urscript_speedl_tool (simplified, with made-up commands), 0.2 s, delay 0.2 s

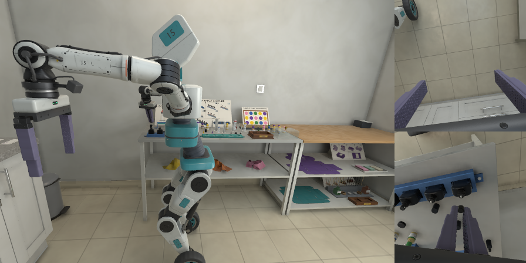R -357 336 1434, 9 94 33, -96 0 27, 11. L -375 223 453, 0 100 0, 9 0 -100, 128. Base. Camera 469, 1 28 96, 100 -4 0

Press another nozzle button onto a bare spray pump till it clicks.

right: speedl(in_tool([0.000, 0.000, 0.000, 0.00, 0.00, 0.00]), a=5)
right: rq_move(255)
left: speedl(in_tool([0.000, 0.000, 0.000, 0.00, 0.00, 0.00]), a=5)
left: rq_move(0)
set_base([0.000, 0.000, 0.00])
